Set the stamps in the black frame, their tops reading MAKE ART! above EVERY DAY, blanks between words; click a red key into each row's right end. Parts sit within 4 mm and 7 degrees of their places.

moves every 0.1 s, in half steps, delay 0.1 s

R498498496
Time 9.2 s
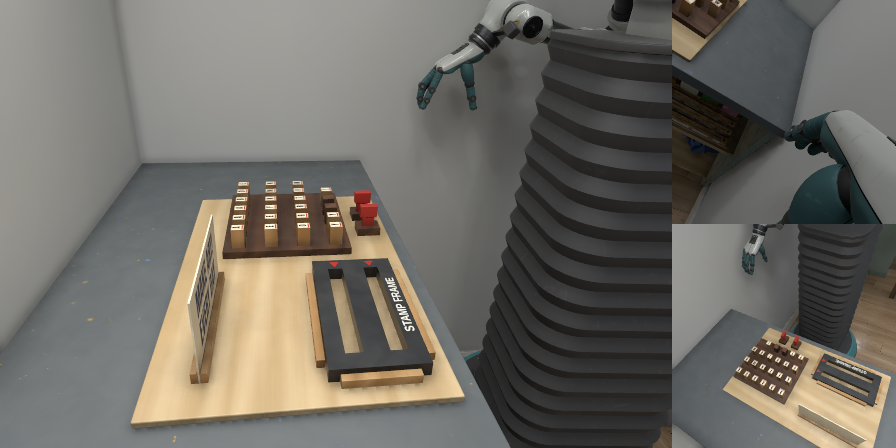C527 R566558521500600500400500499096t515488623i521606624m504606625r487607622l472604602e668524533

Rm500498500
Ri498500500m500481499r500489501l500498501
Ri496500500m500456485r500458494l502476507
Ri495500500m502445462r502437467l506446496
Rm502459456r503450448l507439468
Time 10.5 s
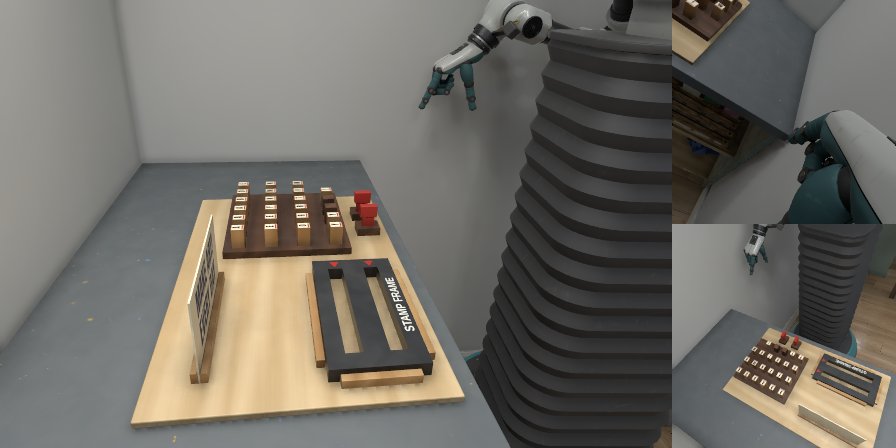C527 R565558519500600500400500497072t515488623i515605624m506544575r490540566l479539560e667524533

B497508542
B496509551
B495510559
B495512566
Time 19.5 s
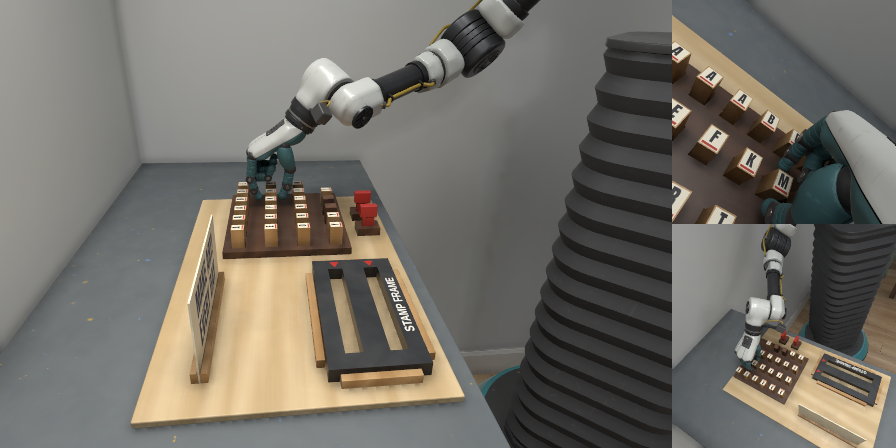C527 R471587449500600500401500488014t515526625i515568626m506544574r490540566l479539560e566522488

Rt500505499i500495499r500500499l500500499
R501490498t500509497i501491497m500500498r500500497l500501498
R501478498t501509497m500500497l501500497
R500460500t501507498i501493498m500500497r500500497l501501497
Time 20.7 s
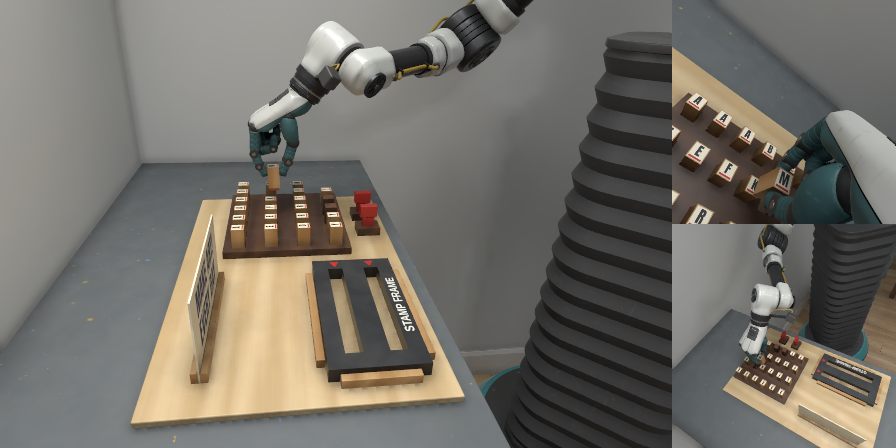C527 R474571439500600500401500488006t515532624i516563625m507544566r491540558l479541553e565521488

R541498395t501509497i501491497m500501498r499501499
R540498397t501508498i501492498
R540498397t501509498r499502499
R540496397t501511497i501490497
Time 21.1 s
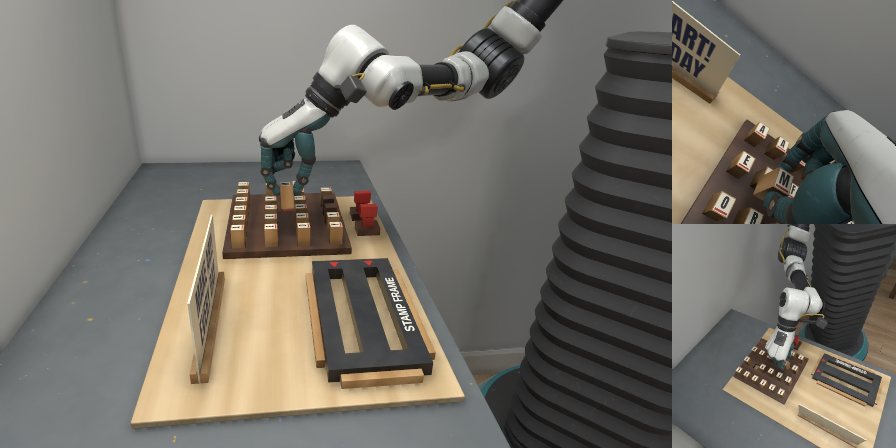C527 R482572417500600500401500488006t515532624i516562625m507545563r490542556l478542551e571530469

R540496397t501510497
R540496397t501509497i502491497
R541498398t500508498i501492498
R541496398
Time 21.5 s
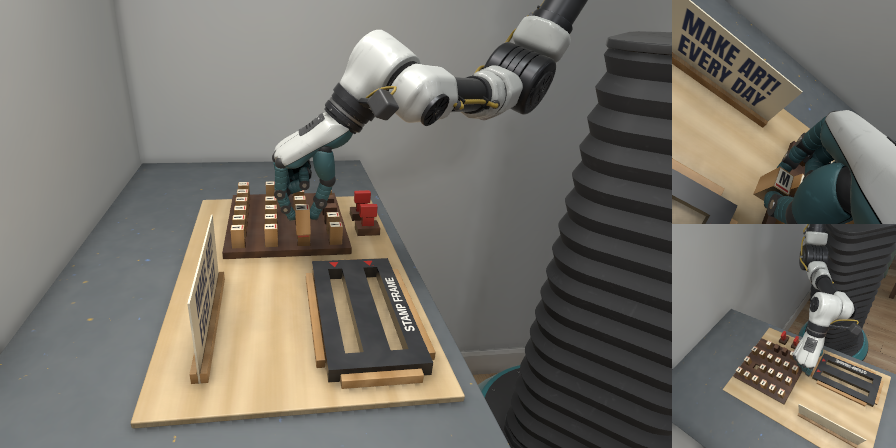C527 R490572395500600500401500488006t515532624i515562625m507545563r490543556l478542551e578532448

R541496398t501510497i501490497
R540496397
R541496398t501509497i501491497
R538500406t501508498
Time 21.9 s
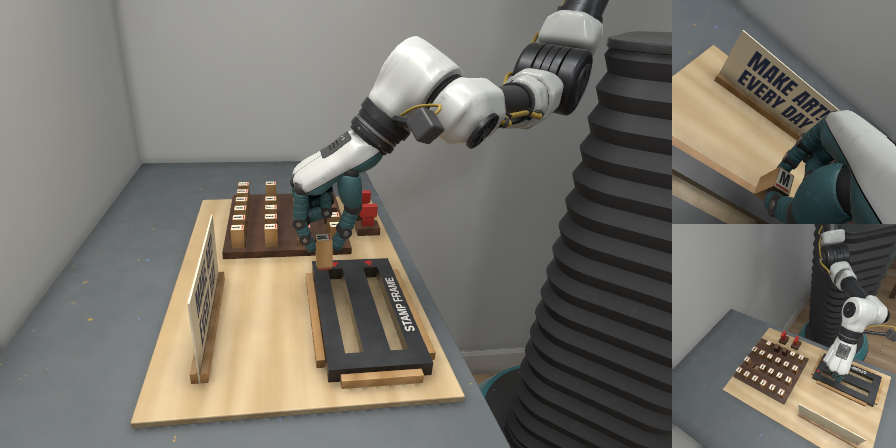C527 R498572373500600500401500488006t515532624i515563625m507545563r490543556l478542551e583528429

R533508421
R525518440t501510497i502490497
R516526461t501511497
R511532476
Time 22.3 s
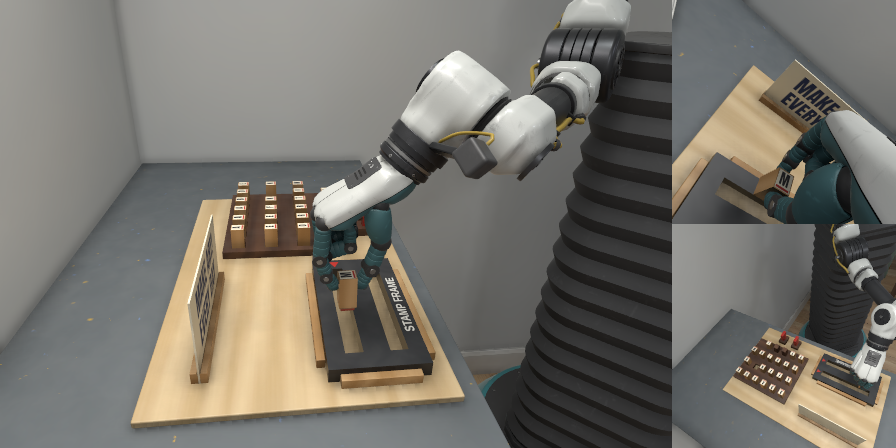C527 R504574356500600500401500488006t515532624i515562625m507545563r490543556l478542551e585521417

R507530490i501490497
R505520496
hold
R503498499
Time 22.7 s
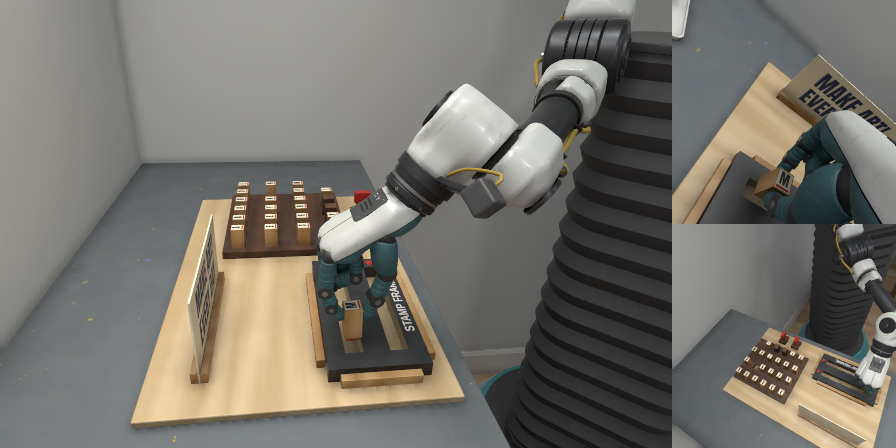C527 R506580353500600500401500488006t515532624i515562625m507545563r490543556l478542551e584519414

hold
hold
R504500498499500502500
R507506497499502504500
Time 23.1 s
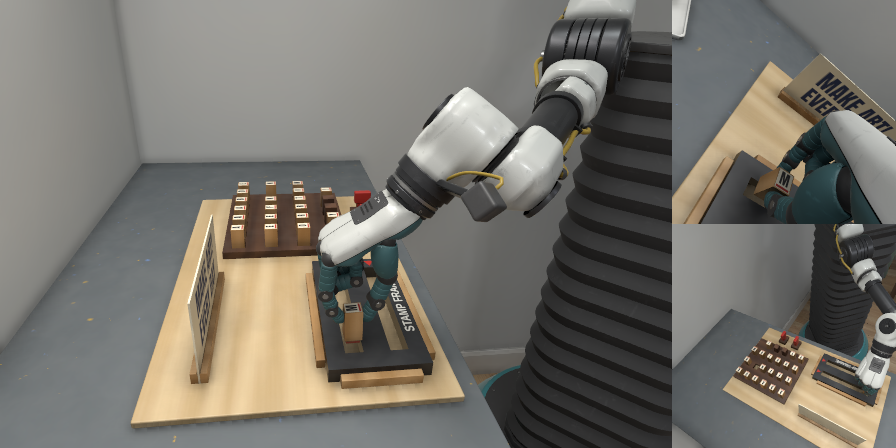C527 R506581352500600500401500488006t515532624i515562625m507545563r490543556l478542551e584519414

R507512497
R504516501
R502516501
R502516501
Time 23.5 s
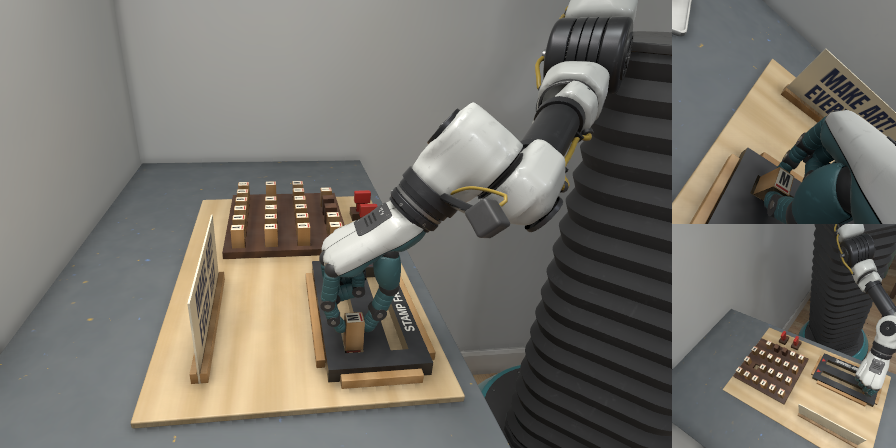C527 R506584352498600500401498489006t515532624i515562625m507545563r490543556l478542551e584518413

R502510497
R503504495
hold
R504498498
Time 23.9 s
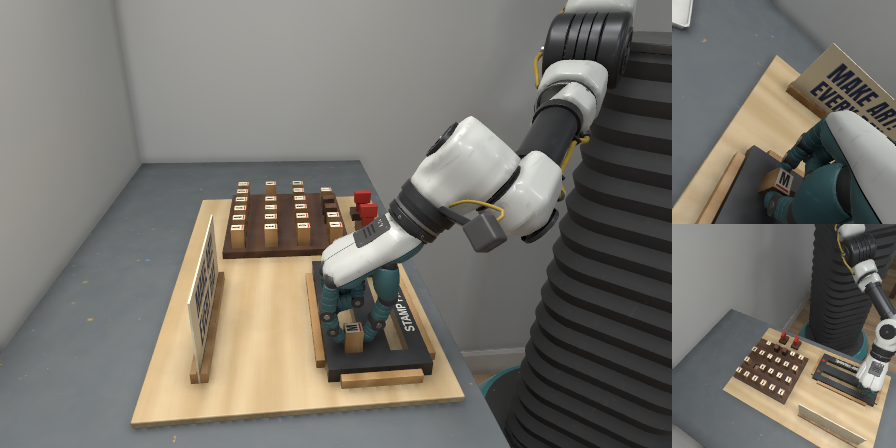C527 R506587351498600500401498489006t515532624i515562625m507545563r490543556l478542551e583517412

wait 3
Rt501505499i501495499
Rt500499500i500499500
Rt500498500i500502500
Rt500496500i500504500
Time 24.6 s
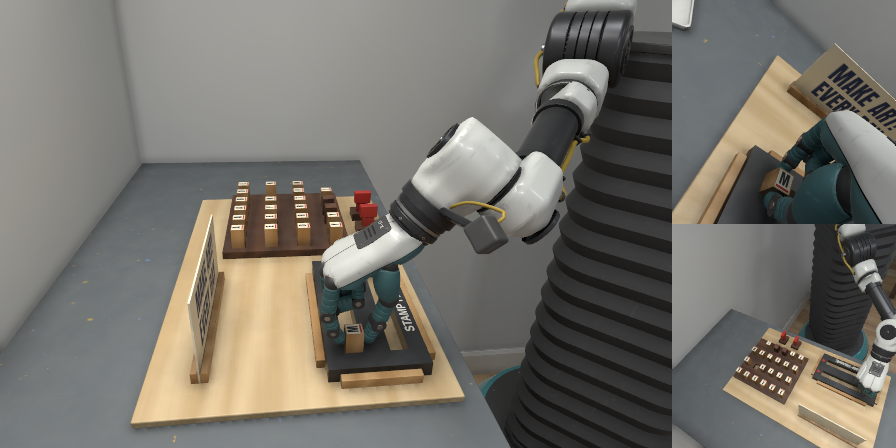C527 R506587351498600500401498489007t515531624i515563625m507545563r490543556l478542551e583516412

Rt500496500i500505500
Rt500496500i500503500m500500501r500500501l500500501
Rt500497500m500499505r500498504l500499504
Ri500501500m500498507r500499503l500499503
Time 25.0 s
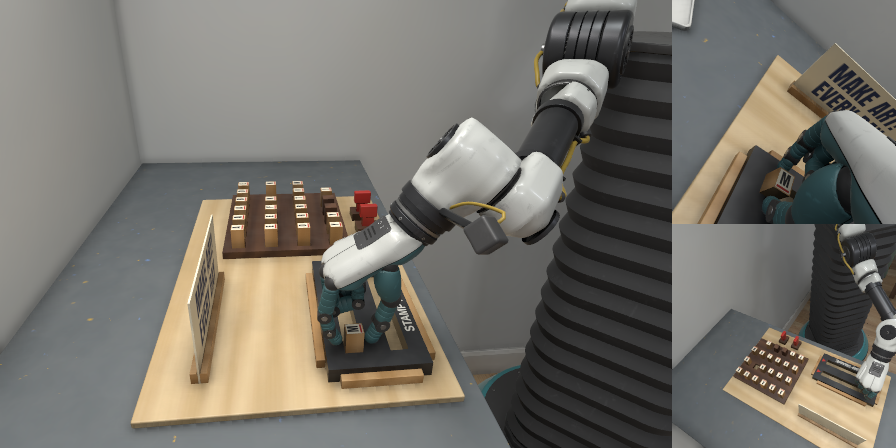C527 R506587351498600500401498489014t515527624i515568625m507545563r490543556l478542551e583516412

R502490501m500499507r500498506l501498505
R503478499m500498504l500500503
R502466501m500500502r500500504l500500503
R498458506m499500502r500500502l500500502
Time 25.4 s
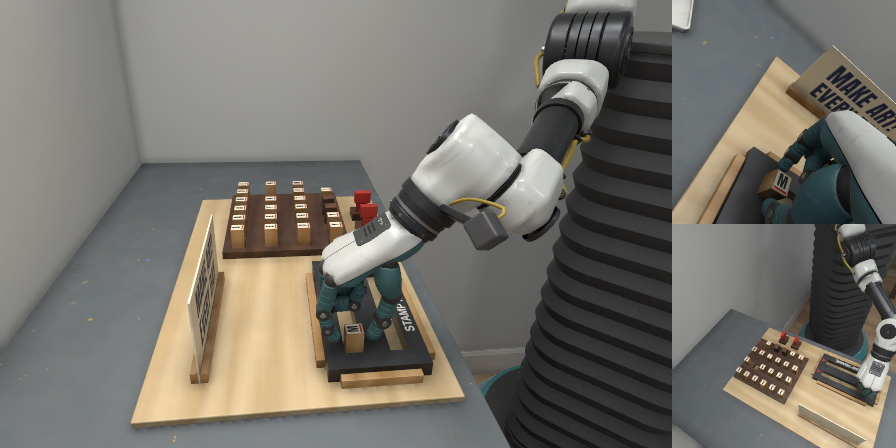C527 R506585351498600500401498489015t515525624i515569625m507543571r490540562l478540556e584517412

R490462519r500500502
R477472535m500501502r500500502
R461486556l501500501
R446492575r500500501
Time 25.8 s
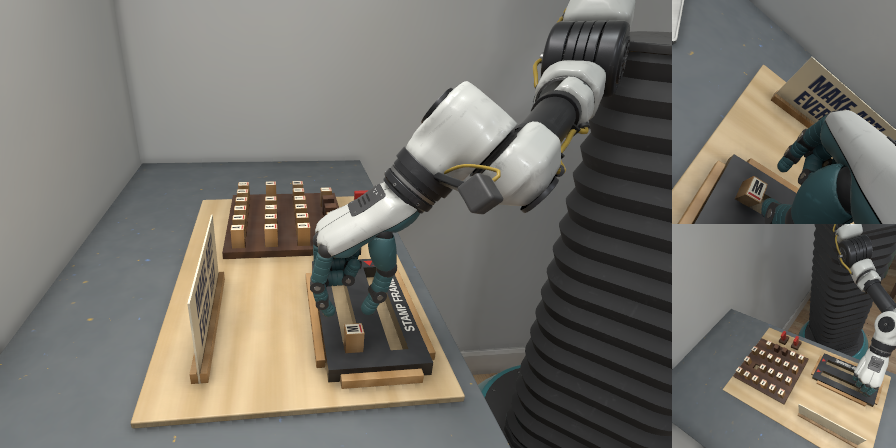C527 R504579355498600500401498489015t515525624i515569625m506543573r490540565l478540558e584520416

R438496586m500500501
R436496590l500499501
R436496590501498498500
R437494588
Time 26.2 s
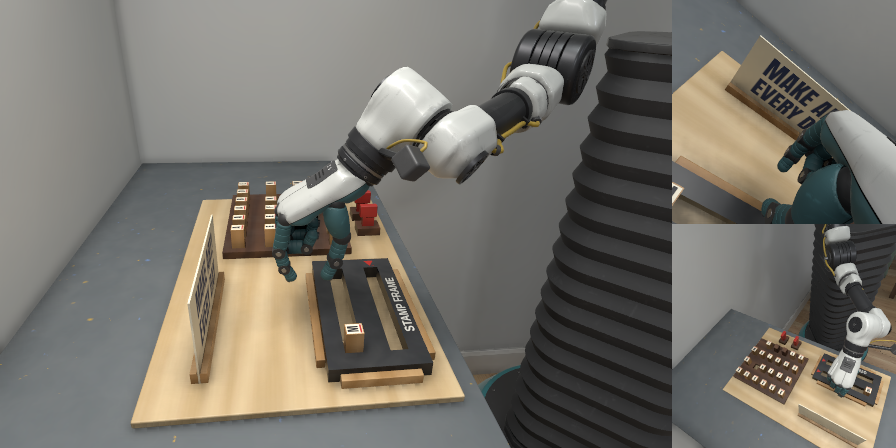C527 R491578372498600500401498489015t515525624i515569625m507543574r490540566l479540559e578524426

R437496588
R437496588
R436496590
R436496590500500500500
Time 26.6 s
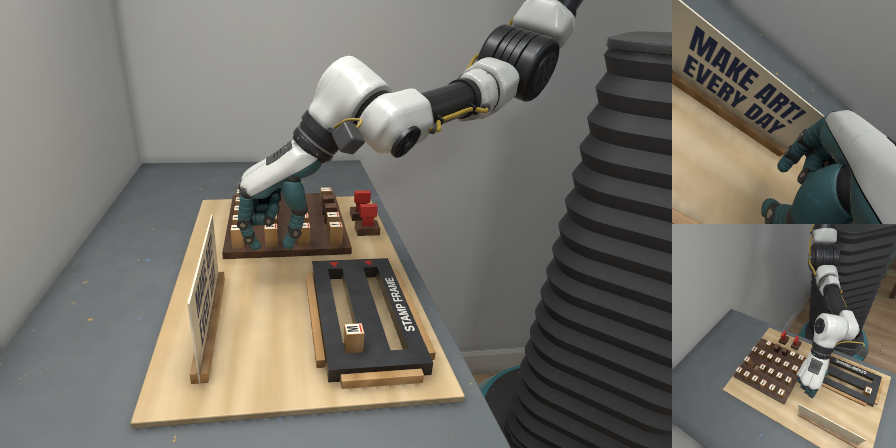C527 R477578390499600500401499488015t515525624i515569625m507543574r490540566l478539560e569524438

R443496582
R454498566
R469500547500500500500
R482502527
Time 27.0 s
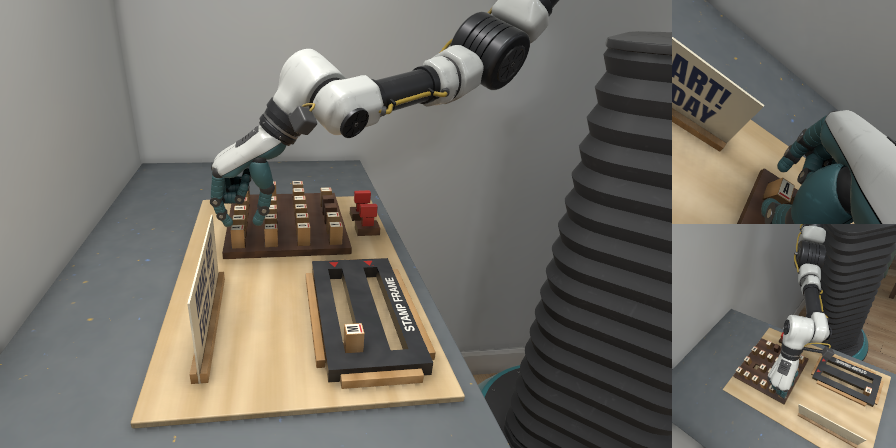C527 R465579407500600500401500488015t515525624i515569625m507543574r490540566l478539560e561520446

R493502514
hold
hold
hold
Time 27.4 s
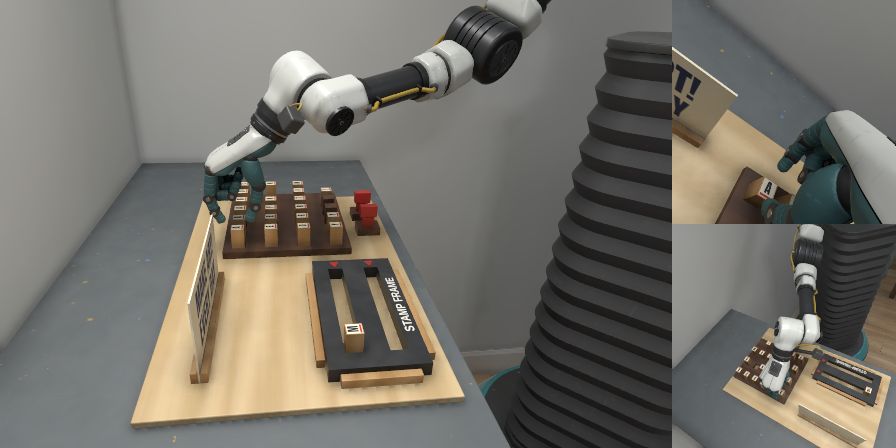C527 R462580411500600500401500488015t515525624i515569625m507543574r490540566l478539560e559519447

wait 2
R503502499
R503512499
R504520501
R504526501
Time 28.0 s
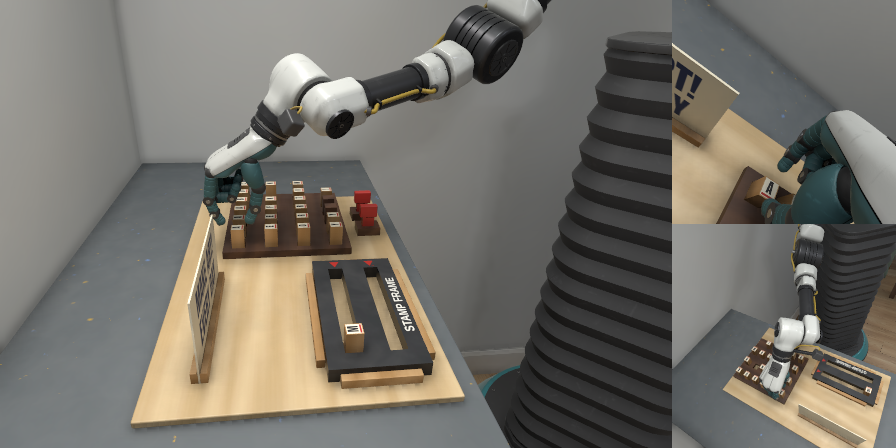C527 R462581411500600500401500488015t515525624i515569625m507543574r490540566l478539560e559518446

R504522501
R503514499
hold
hold
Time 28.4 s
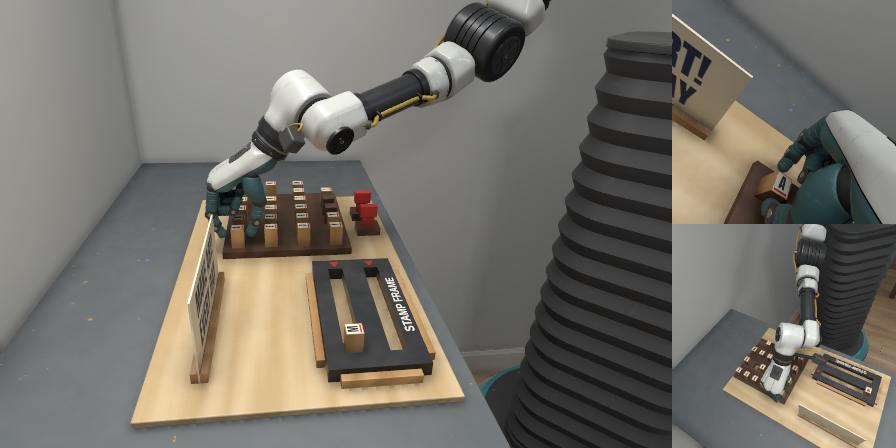C527 R462586411500600500401500488015t515525624i515569625m507543574r490540566l478539560e558517444

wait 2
R503496502
R505494503
hold
R503494502
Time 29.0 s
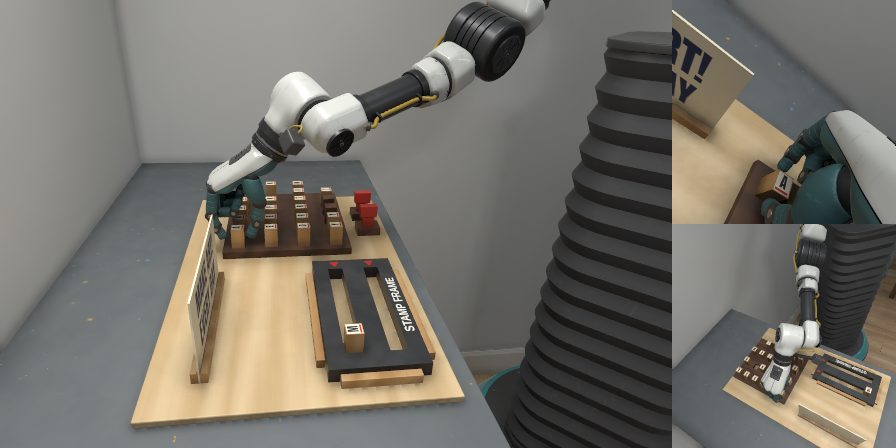C527 R462587411500600500401500488015t515525624i515569625m507543574r490540566l478539560e559517444

hold
hold
Rt500505500i500495500
hold
Ri500495500
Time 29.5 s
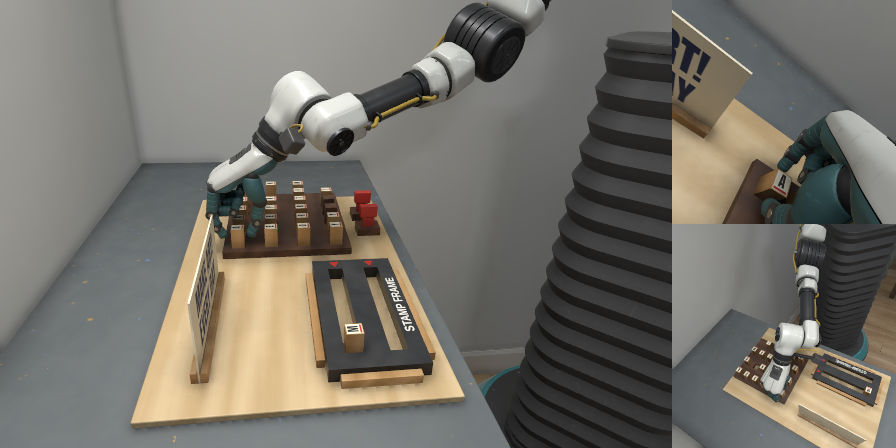C527 R462587411500600500401500488014t515526624i515568625m507543574r490540566l478539560e559518444

Rt500501500i500499500
Rt500505499i500495499m500500499r500500499l501500499
Rt501509497i501490497m500500497r500500497l501500497
Rt501511497i502489497
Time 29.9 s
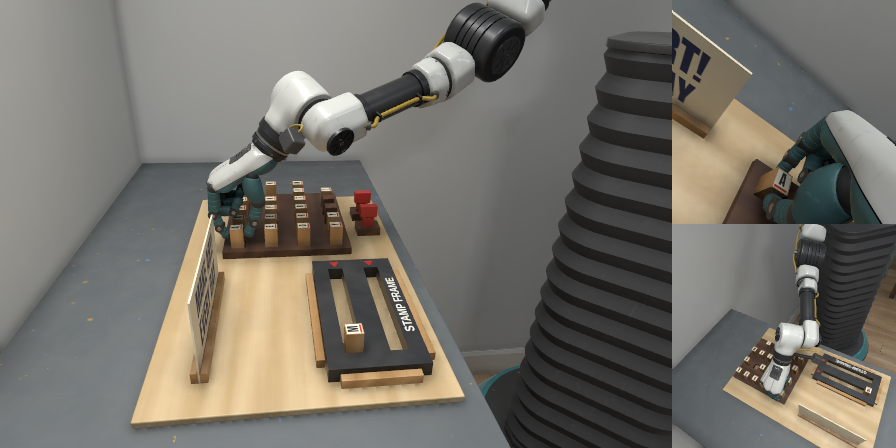C527 R462587411500600500401500488008t515530624i515564625m507543574r490540566l478539560e559518444

R504484501m500500497r500500497l501500497
R504468501m500500497r500500497l501501497
R502452501i501490497m500500497
R503442499m500500497r500500497l500500498
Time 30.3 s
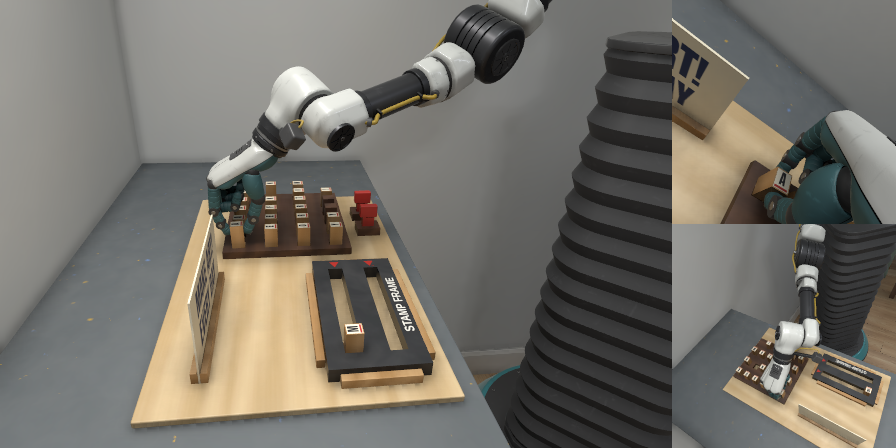C527 R462584411500600500401500488006t515532624i516562625m507543570r490540562l479539556e559518446

R510444492m500500497l500500498
R518450483m500500497r500501497l500500498
R532468466
R545480446m500500497r500501498l500501498
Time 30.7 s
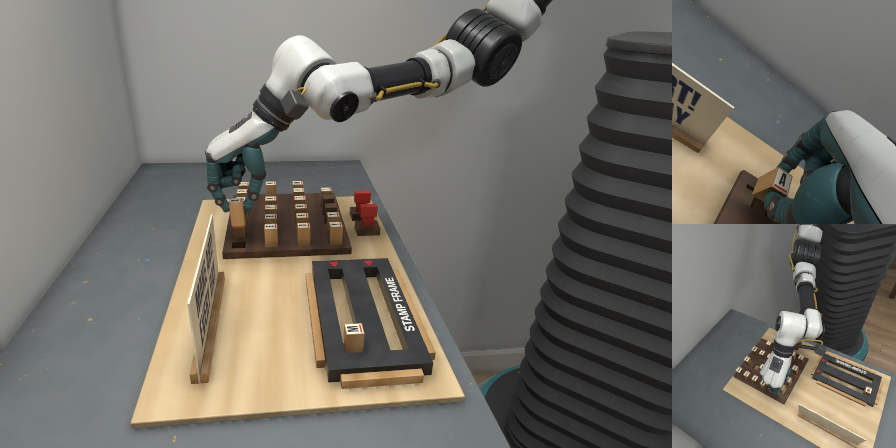C527 R464574410500600500401500488006t515532624i516562625m507543566r490540559l479540553e560520449

R560490427
R570494417
R573496412m500501499r500501499l500501499
R573496412
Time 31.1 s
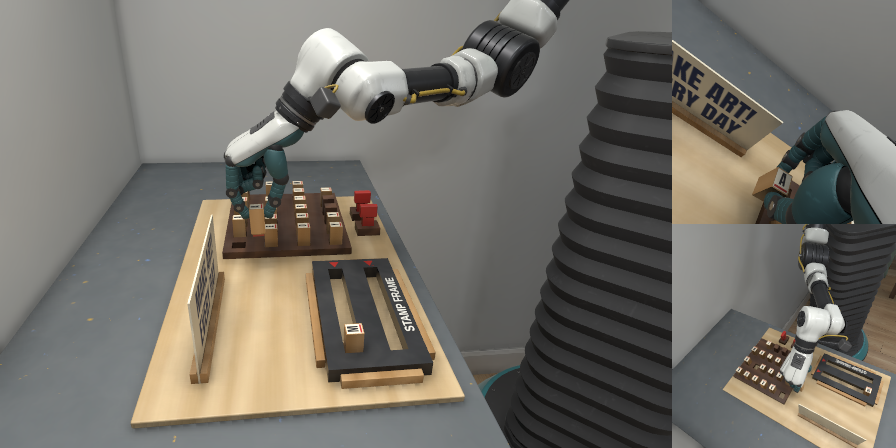C527 R474572396500600500401500488006t515532624i516562625m507543563r490541557l478541551e567524443

R571496415
R572498413m500501500r499501499
R572496413
R570498417
